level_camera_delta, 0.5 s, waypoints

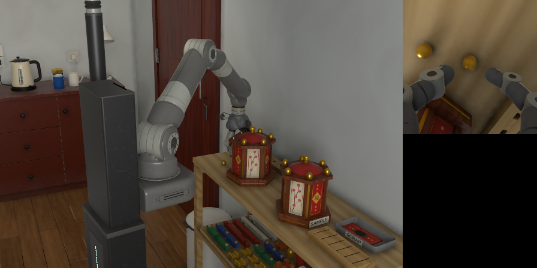R 160 771 1995, 0 100 -1, 72 1 70, 40, tips 0 -32 175, 30 125 157, 0 31 178, -30 124 157. Base. Camera 826, 0 33 94, 100 0 0

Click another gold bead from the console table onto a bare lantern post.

R501501500501501500499t500500500i500500500m500501500r500500501 B500500500
